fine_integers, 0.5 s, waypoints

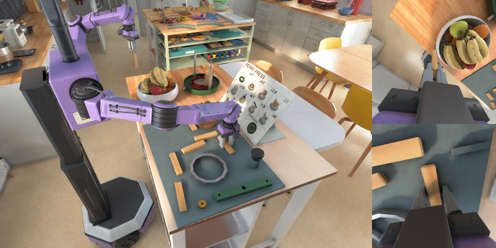R 611 -414 923, 0 0 -100, 99 -10 0, 41. L 391 310 1199, 0 0 -100, 47 -88 0, 11. Base. Camera 94 -997 1674, 35 69 -64, 89 -46 -1
61077,-41443,92286,-23338,-21010,61,4101,39117,31034,119937,30474,7529,-10,1100,0,0,0

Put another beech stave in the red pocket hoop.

61076,-41453,92274,-23354,-21018,44,101,39090,31030,119954,30475,7529,-5,0,-1,1,2
